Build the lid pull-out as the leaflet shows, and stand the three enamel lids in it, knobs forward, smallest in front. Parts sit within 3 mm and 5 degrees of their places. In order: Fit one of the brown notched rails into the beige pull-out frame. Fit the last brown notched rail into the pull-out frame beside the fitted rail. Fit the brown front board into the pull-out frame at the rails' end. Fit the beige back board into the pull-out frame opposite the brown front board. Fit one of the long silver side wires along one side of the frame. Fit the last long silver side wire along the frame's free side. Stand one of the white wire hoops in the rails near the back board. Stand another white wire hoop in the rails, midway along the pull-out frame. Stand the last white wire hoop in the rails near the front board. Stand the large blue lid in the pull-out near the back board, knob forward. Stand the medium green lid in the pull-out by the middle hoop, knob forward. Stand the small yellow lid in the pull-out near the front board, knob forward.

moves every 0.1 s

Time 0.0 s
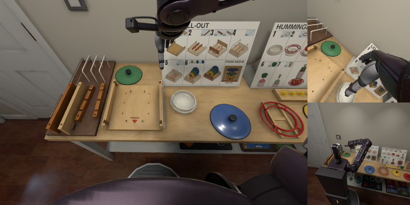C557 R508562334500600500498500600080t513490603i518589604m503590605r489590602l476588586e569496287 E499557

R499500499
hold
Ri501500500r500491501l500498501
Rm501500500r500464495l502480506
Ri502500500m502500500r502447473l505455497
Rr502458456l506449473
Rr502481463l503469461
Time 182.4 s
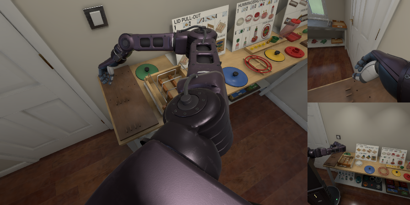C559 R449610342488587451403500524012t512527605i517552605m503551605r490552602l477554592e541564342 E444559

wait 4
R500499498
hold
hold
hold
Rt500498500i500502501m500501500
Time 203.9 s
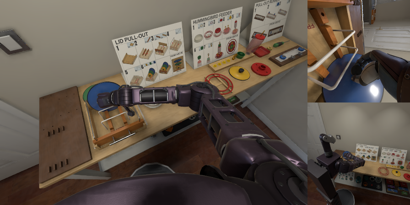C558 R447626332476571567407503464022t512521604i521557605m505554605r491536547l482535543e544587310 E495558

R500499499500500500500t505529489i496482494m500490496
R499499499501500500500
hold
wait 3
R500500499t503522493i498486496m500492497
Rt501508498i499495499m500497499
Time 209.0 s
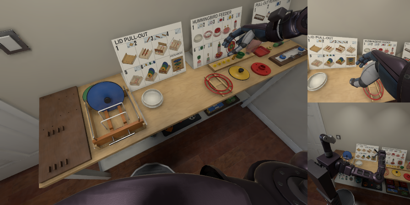C558 R570569352449586502504500600041t512512604i520566606m505566605r491533555l482533550e615555268 E495558

hold
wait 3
R498500500
R497500500
hold
hold
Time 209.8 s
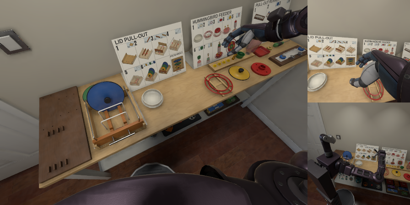C558 R570569352450586502504500600041t512512604i520566606m505566605r491533555l482533550e615555269 E495558

hold
B500500502
B500499508
B500498516
B500497525
B500496534
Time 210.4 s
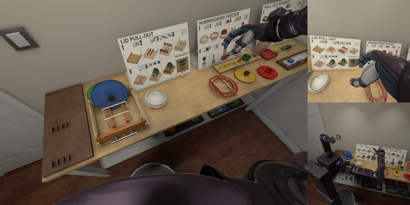C558 R570569352449586502504500600041t512512604i520566606m505566605r491533555l482533550e615555267 E495558

B500495543
B500495551
B501494557
B501493563
B501492570
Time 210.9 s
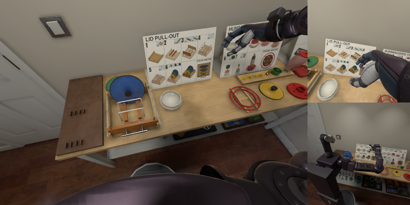C558 R570569352450586502504500600041t512512604i520566606m505566605r491533555l482533550e616555266 E495558

B500492575
B501491578
B501491581
B501491584
R499500501 B500491585
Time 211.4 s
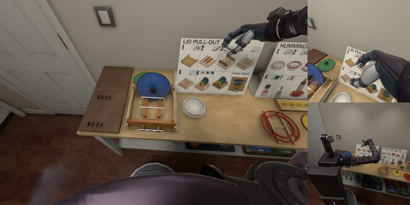C558 R570569352449586502504500600041t512512604i520566606m505566605r491533555l482533550e616555265 E495558

B501490585
B501490584
B501491582
B500491580
B501492576
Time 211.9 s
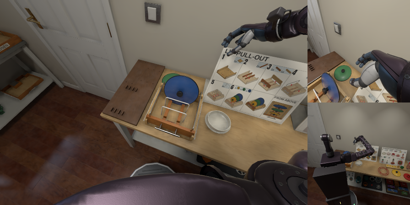C558 R570569352450586502504500600041t512512604i520566606m505566605r491533555l482533550e615555266 E495558

B501492572
B501493567
B500493562
B500494555
B500495546
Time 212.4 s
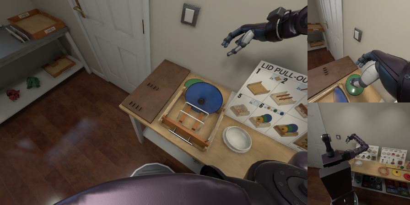C558 R570569352450586502504500600041t512512604i520566606m505566605r491533555l482533550e615555267 E495558

B500496539
B500496530
B500497522
B500498513
hold
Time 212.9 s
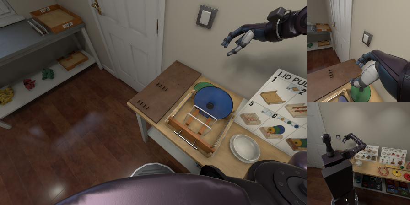C558 R570569352450586502504500600041t512512604i520566606m505566605r491533555l482533550e615555268 E495558

hold
hold
hold
hold
E495500
E476496
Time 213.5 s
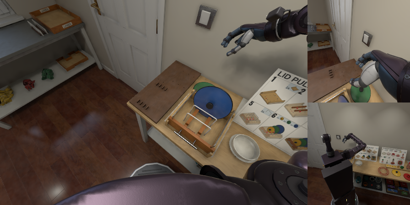C558 R569569353449586502503500600041t512512604i520566606m505566605r491533555l482533550e614555270 E494558

E445490
E413484
E393481
E392481
E413485
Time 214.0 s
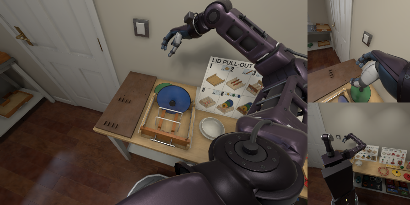C553 R509571368454586479458500591041t512512604i520566606m505566605r491533555l482533550e586557314 E468553

E447490
hold
hold
hold
hold
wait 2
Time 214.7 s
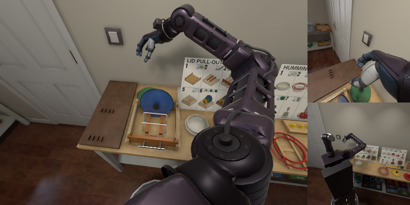C552 R491571367457586473447500585041t512512604i520566606m505566605r491533555l482533550e575557324 E460551

R502516511t500498500i500502500m500502500
R505533523
R506543529500501500500
R506543529
R505544527
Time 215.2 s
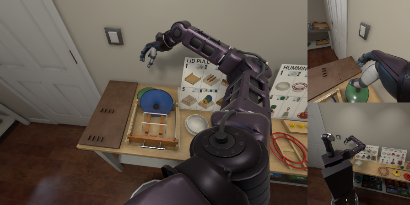C552 R493587378457586473447500585045t512511604i520568606m505568605r491533555l482533550e573562325 E460551

R505544524501501499500
R504547520
R503549515
R501551510
R500551506
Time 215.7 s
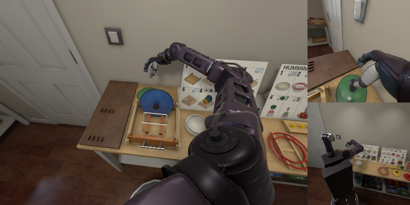C552 R495611388457586473447500585045t512511604i520568606m505568605r491533555l482533550e566572326 E460551

R500551504
R500550503
R500540502
R500529501
R500516499e495505500
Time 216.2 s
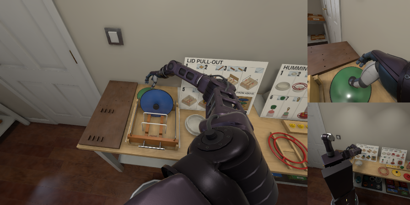C552 R495634390457586474447500585045t512511604i520568606m505568605r491533555l482533550e560583325 E460551

hold
hold
hold
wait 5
R500498499
hold
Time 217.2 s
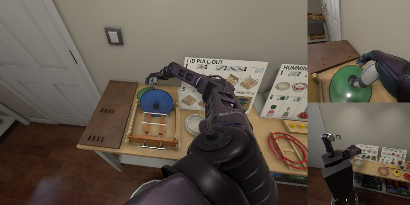C552 R495635390457587474448500585045t512511604i520568606m505568605r491533555l482533550e559582326 E460551

hold
hold
R497515498
R495530498
R495534498
